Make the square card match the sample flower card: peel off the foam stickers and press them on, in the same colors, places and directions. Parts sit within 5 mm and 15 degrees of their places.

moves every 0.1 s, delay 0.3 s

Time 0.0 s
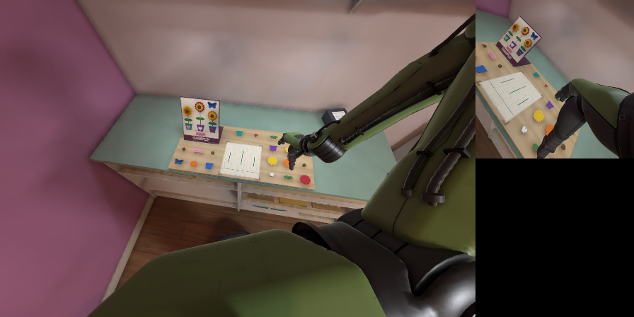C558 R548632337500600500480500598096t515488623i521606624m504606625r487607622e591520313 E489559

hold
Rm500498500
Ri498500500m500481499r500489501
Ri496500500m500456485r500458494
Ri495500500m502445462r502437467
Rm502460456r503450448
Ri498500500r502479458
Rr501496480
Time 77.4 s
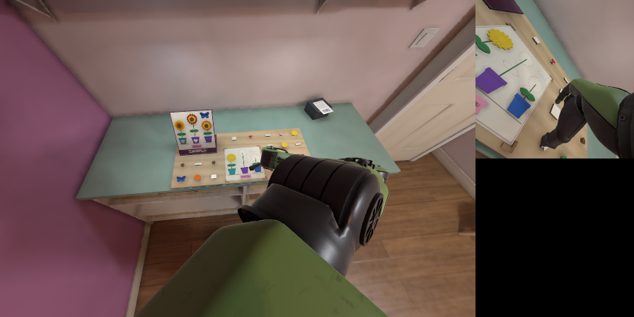C557 R545676360536593500491503600049t515503625i515591625m506544574r490541566e589600301 E454557

R551501495502508492500
R550502495502508493500
R545504496502508496500
R538506497503508498500
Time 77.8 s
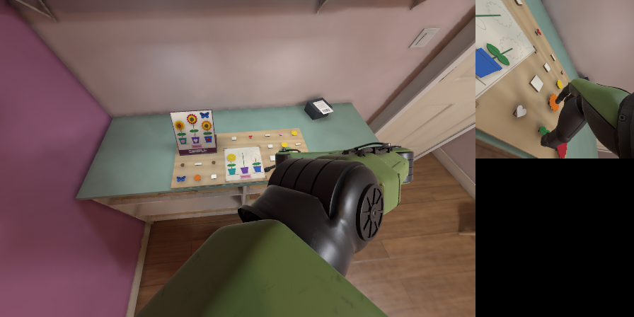C557 R567676358547588497502502600049t515503625i515591625m506544574r490541566e596587305 E454557

R528507497502507500500
R519507497502506502500
R510505499
R503502500
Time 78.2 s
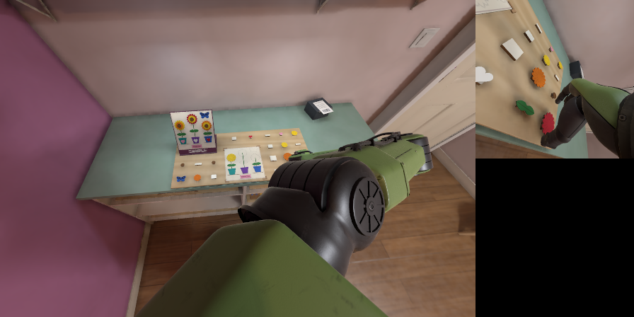C557 R587677356552585494514498599049t515503625i515591625m506544574r490541566e598579306 E454557

hold
hold
R499507500500501502500t500507500i500491500
R500513500500502504500t500511500i500487500
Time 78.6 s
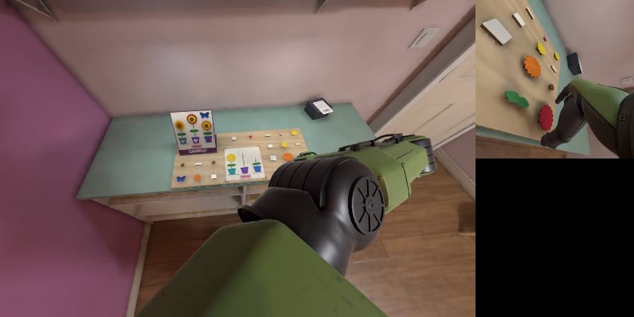C557 R592680355550586493520497598049t515503625i515591625m506544574r490541566e599580305 E454557

R500510500500502503500t500510500i500488500
Rt500508500i500495500
Rt500502500i500501500
Rt501497500
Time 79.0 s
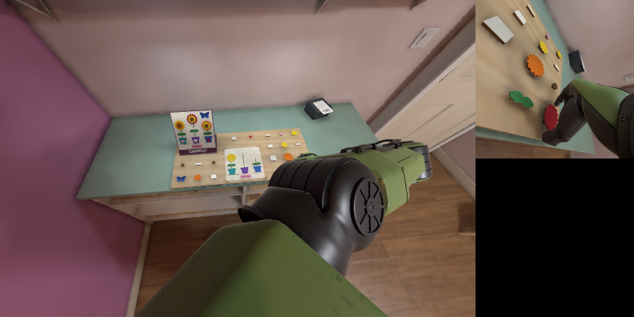C557 R592683355547588491522498598036t515511625i515581625m506544574r490541566e599582303 E454557

R500500500t502501500i501494500
Rt502508499i501488499m500500497r500500497
R500499500t502513498i502484498
R500498500m500500497r500500497
Rt501513499i501483498m500500497r500500497
R499497500500500499500m500500497
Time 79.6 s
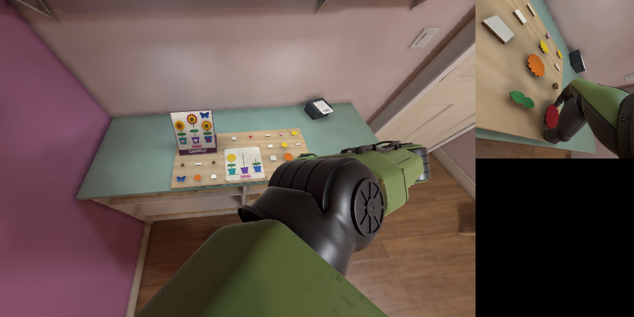C557 R592684355547588491522498598033t514513625i515579625m506544573r490541565e598583303 E454557

Ri501485498m500500497r500500497
R499497500t500513498i501487498m500500497r500501497
R501498500500499500500t500511499i501490499m500500497
R501498500500499499500t500509499i501492499m500500497r500501497
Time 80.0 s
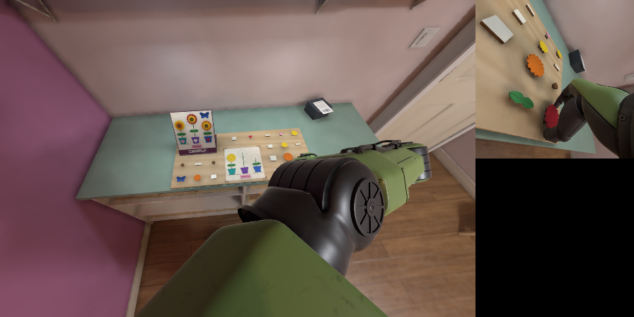C557 R592683355547588492522498597032t515514625i515577626m506544569r490541561e598583303 E454557

R500496500t500508499i501493499m500500497r500501498
R499493500500499498500m500501498
R499489499500498497500t501507499i501493499
R499489499500498497500t501509499i501492499m500501500
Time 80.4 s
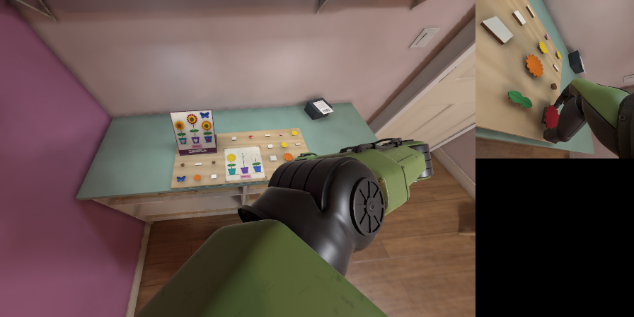C557 R592682355548587492521497598032t514513625i515577626m506544565r490542558e599582304 E454557

R500493500t501511499i501490499
Rt501512499i501489498
Rm500500499
R499500500500500500500t501511499
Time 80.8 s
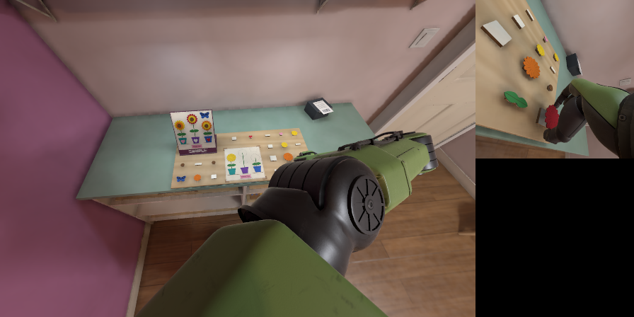C557 R592678355551586494519496598033t514513624i515577626m506545563r490543556e599578307 E454557

R498499500t501510499i501491499
R493498502t501508499i501493499
R486497505501498501500t500507500i500494500m500500501
R477496507501498503500t500506500m500500502r500500501
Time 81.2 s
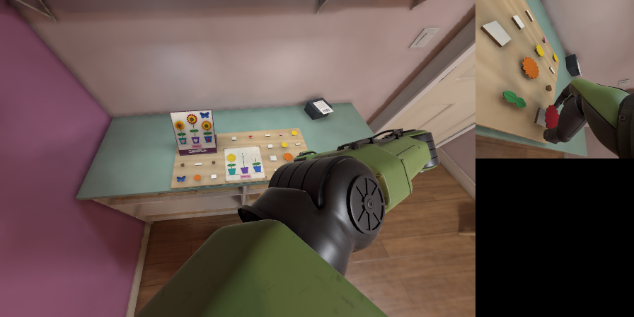C557 R592678355552585494518496598033t514513624i515576625m506545563r490543556e599577307 E454557

R470496509501497504500t500505500i500495500m500499503r500500502
R462497511502497507500i501495499r500499502
R455497514503498510500m500499502r500499502
R451498515503499512500m500500502r500499502
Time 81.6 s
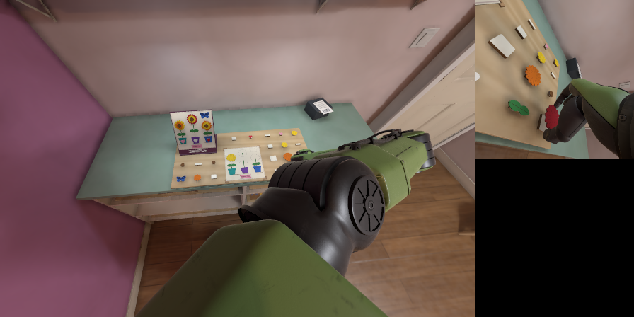C557 R586677357550587496517495599033t514513624i515577626m506545564r490543556e598579308 E454557

R451499515503498512500t500504500i500496500
R452499516503499513500m500500502
R452498516503499513500r500500501
R451498515503500514500
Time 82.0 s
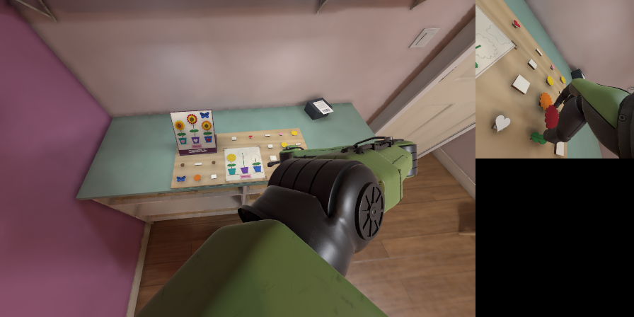C557 R567676363538592500514494599033t514513624i515577625m506544566r490542559e595586306 E454557

R451499515503500514500
R452500516503500514500
R453500516502500513500
R452500515502501513500
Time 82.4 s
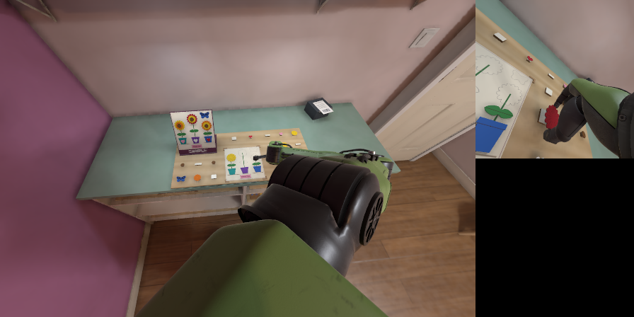C557 R545676370520598505515492599033t514513625i515577626m506544568r490541560e588598304 E454557

R455501515501501512500r500500501
R463504513501501510500
R472507509500502508500
R481509506499502506500
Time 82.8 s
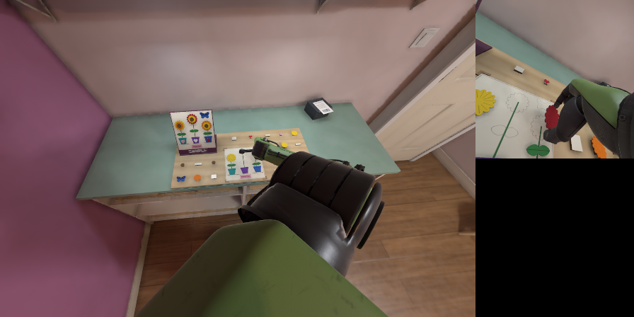C557 R524676377500600508517492598033t514513625i515577626m506544568r490541561e576611303 E454557

R489510504498502503500
R495508502
R497506501499501501500
R498504500
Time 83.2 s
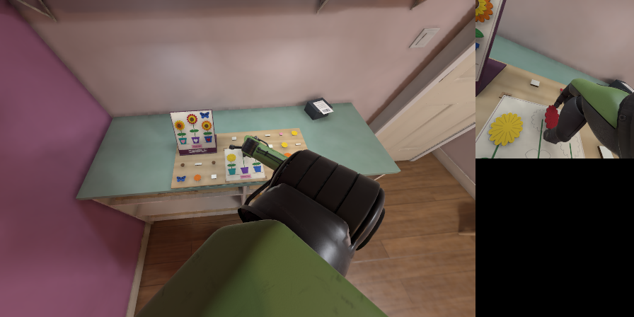C557 R510679381488599507520495598033t514513625i515577626m506544568r490541561e565619303 E454557

R499504500
R499503500
hold
hold
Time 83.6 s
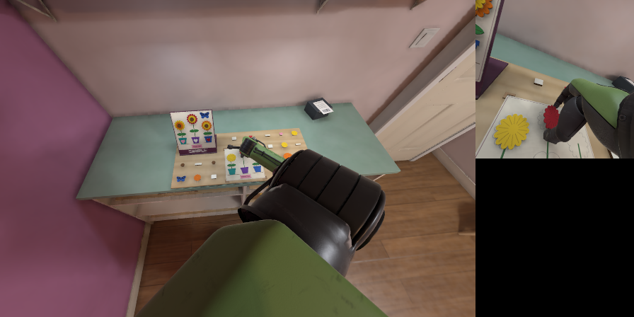C557 R508682382487599506522497598033t514513625i515577626m506544568r490541561e562621303 E454557

hold
R500501500500500500500t500502500i500498500
R500502500t501500500i500499500
Rt500498500i500502500
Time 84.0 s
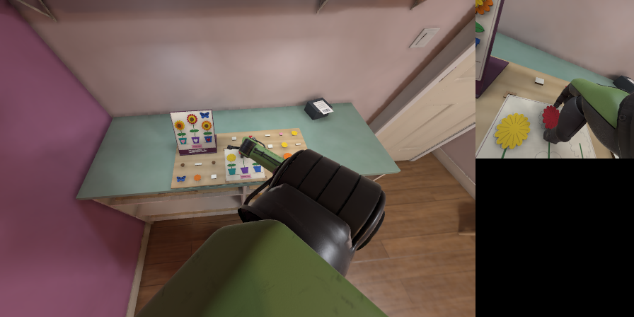C557 R508682382487599505522498598033t514513625i515577626m506544568r490541561e561621303 E454557

R500500499t500497500i500503500
R499495496t500496500i500504500
R499490493501499501500t500494500i500506500m500500502r500500501
R499491495t501498500m500500504r500499503
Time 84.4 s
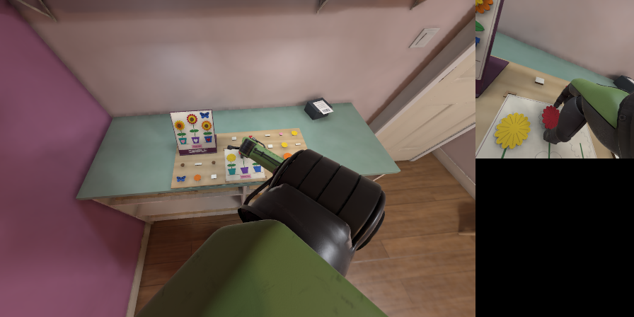C557 R508683382487599505522498598034t514512625i515578626m506544568r490541561e561621303 E454557

Rm500500504r500499503
Rm500500503r500499503
Rm500500502
R499500498499500499500
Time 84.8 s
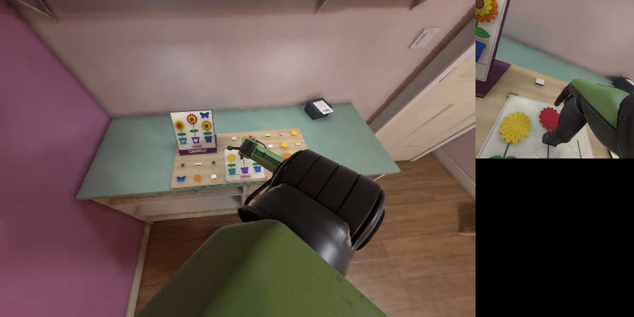C557 R508680380486599506521497598042t514507625i515584626m506544570r490541563e564621302 E454557

R496501485495501496500
R493502475491501493500
R494506481492501495500
R497510493
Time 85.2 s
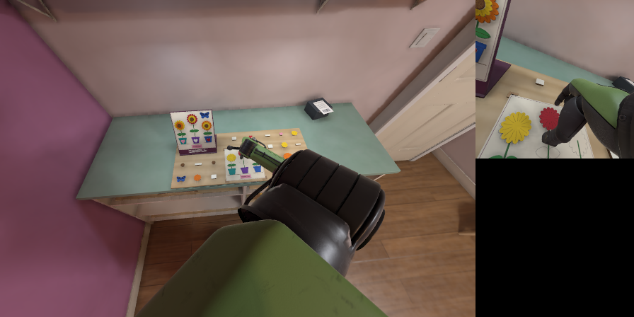C557 R508680379486599506521497598042t515508625i515585626m506544574r490540566e563621302 E454557

R500509499498500499500
hold
hold
hold
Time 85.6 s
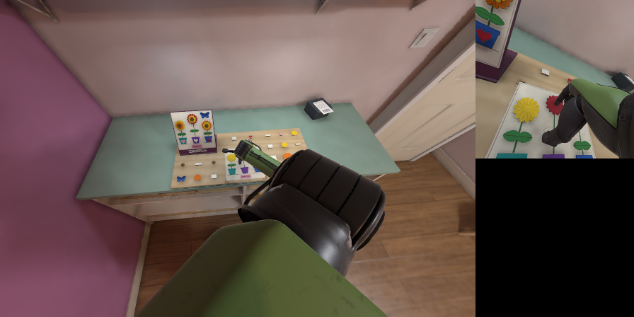C557 R506682373493600497522505597042t515508625i514585626m506544574r490540566e559624300 E454557

R499497499500500500500t500495500i500507500
R502489498501499499500i500509500
R512486499504496498500i500505500
R526488499506493496500t500499500
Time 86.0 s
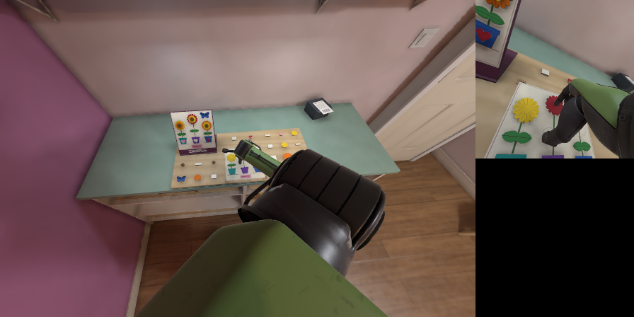C557 R506682373493600497522505597041t515508625i515584626m506544574r490540566e559624300 E454557

R539492499506491494500i500499500
R547495500505490492500i500499500
R550498500504489490500
R550499501502489489500
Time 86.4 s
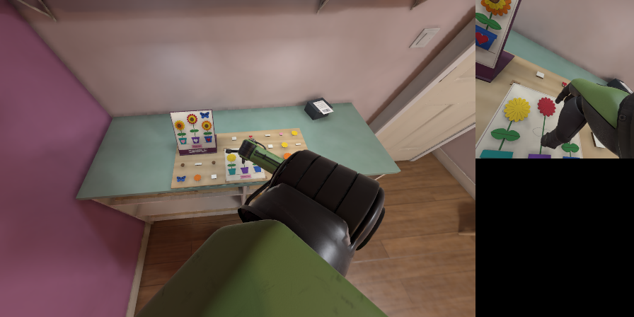C557 R512677372497600502517499599050t515503625i515592626m506544574r490540566e568619300 E454557

R550500501501489488500
R551500501499489488500
R551501501498489488500
R549502502497489488500
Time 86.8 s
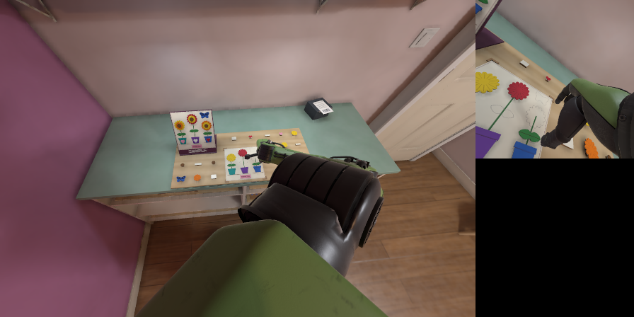C557 R533676373510599509500491600049t515503625i515591626m506544574r490540566e586602304 E454557

R544504501496492490500
R538506501496495494500
R529508500497498498500
R520508499498501501500
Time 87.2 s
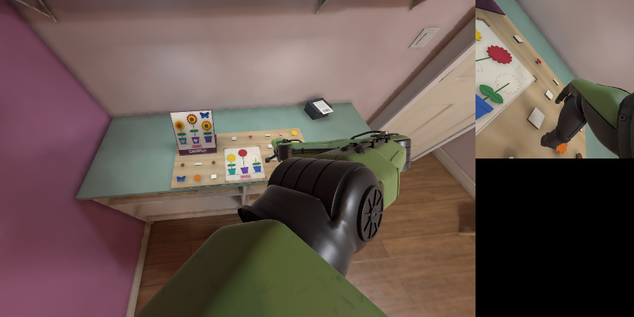C557 R556676374526596509482495598049t515503625i515591626m506544574r490540566e594582312 E454557

R511505499
hold
hold
hold
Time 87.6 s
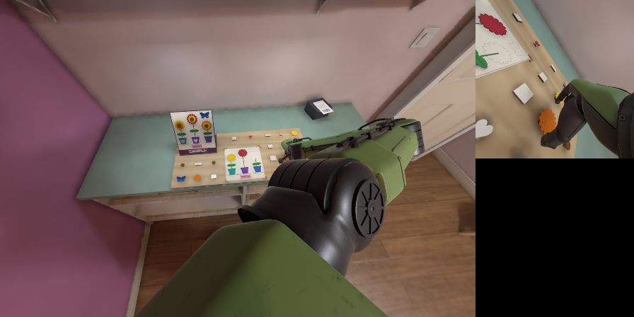C557 R569679374530595506478501598049t515503625i515591626m506544574r490540566e595576314 E454557

hold
hold
R500500499
hold
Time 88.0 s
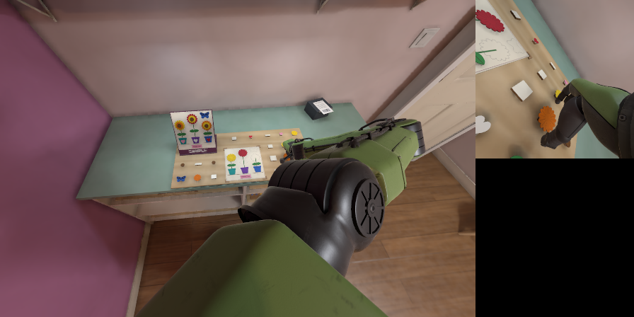C557 R570679374529595505478501598049t515503625i515591626m506544574r490540566e595576314 E454557

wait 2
R501508500500501502500t500507500i500493500
R501514500501502503500t500511500i500490500
R500511500501502503500t500510500i500490500
Rt500499500i500499500
R500500501500500500500t501503500i501495500
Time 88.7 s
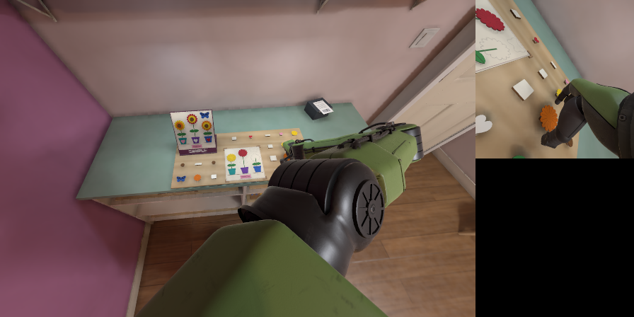C557 R571682374528596505480501598044t515507625i515587626m506544574r490540566e596578313 E454557

R500500500t501509499i501490499m500500497r500500497
Rt501514498i501486498
Rt501513498i501487498m500500497r500500497
Rt501515498i501486498m500500497r500500497
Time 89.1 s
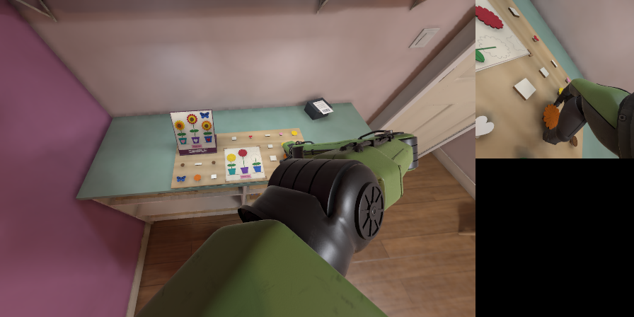C557 R570683374526596505481500598034t515513625i515580626m506544574r490540566e595582310 E454557

R500499500m500500497
R500498500500499500500m500500497r500500497
R499498500500499499500t500512498i501487498m500500497r500501497
R499497500m500500497
Ri502488498m500500497r500501498
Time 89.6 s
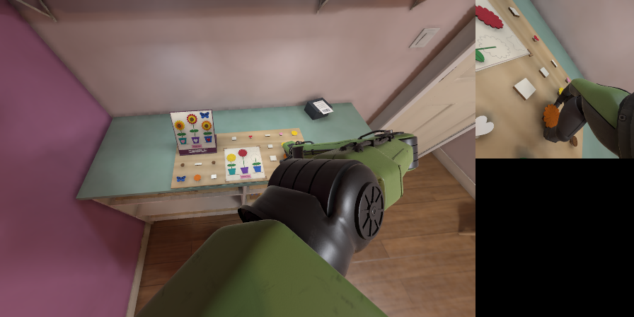C557 R570683374526596505481500598031t515515624i515578625m506544569r490540561e595582310 E454557

R500497499t500512499m500500497r500501498
R500497499500499499500
R500495500t501513499m500501499r500501499
R500493500500499498500
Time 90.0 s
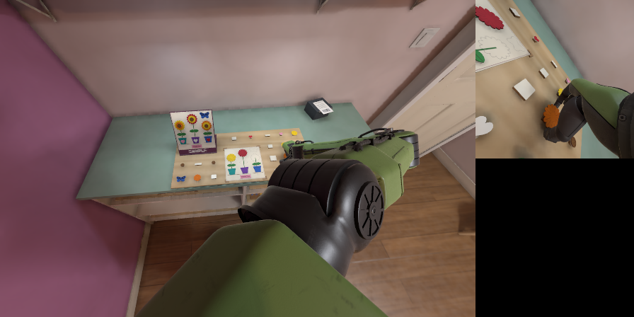C557 R570683374527596505480500598031t515515624i515578625m506544565r490541558e595581311 E454557

R500490500500498497500
R499489499499497496500
R499493499
hold
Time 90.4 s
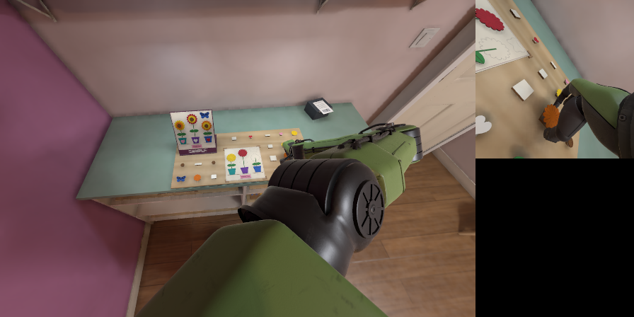C557 R570681374529596505479501598032t515515624i516577625m506545563r490542556e595578313 E454557

hold
R493498499501499499500t501511499i500490499r500501500
R486497499501498499500t502509499i500492499
R479496499502498500500t502508499i500493499
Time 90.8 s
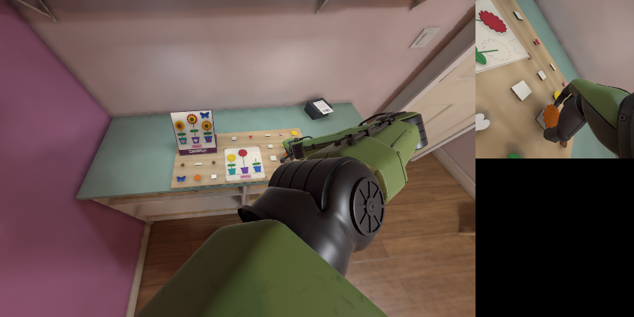C557 R570678374532595506476502597032t515515624i516578625m506545563r490542556e595573317 E454557

R473496499502498501500t501507500i500494500m500500501r500499501
R464497499503499503500t500506500i500495500m500500502r500499502
R458498499503500504500r500499502
R454499499503500505500t500505499m500499502r500499502
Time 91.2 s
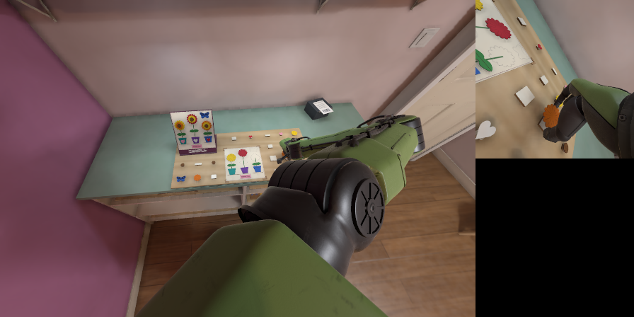C557 R565677374532594508474501597032t516515625i515578625m506545563r490543556e595575315 E454557

R452500500502500505500i501495499m500499502r500499502
R453501500501501505500t500504499m500499502
R457502500500502504500m500500502
R467506501499502503500i500496500r500500501
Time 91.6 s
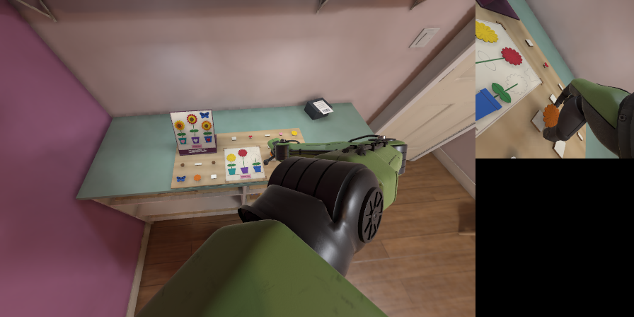C557 R548676373527595512473496596032t515515625i515579625m506544565r490542558e592589309 E454557

R477510501498503503500m500500501
R486512500497503502500r500500501
R491511500497503500500t499504500m500500501
R496507500
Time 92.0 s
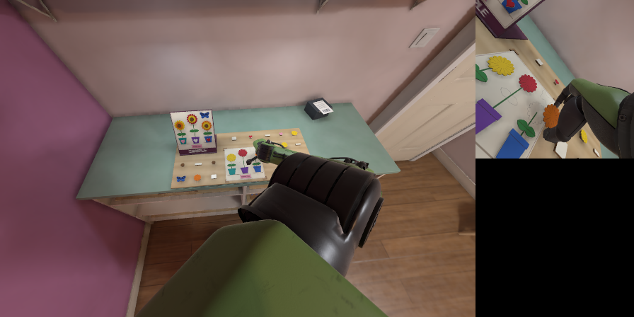C557 R529677373522597511476495597032t515514624i515578625m506544568r490541560e582607302 E454557

hold
hold
hold
R500500500t500502500i500498500
